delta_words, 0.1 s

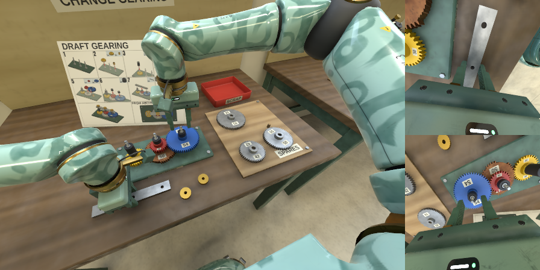R -67 305 309, 1 100 0, -98 1 -19, 39. L -192 408 133, 1 100 0, 36 0 -93, 28. Base. Camera 412, 0 75 66, 100 0 0

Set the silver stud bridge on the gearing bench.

R right 1 down 24 L down 2 close 9 B500500500
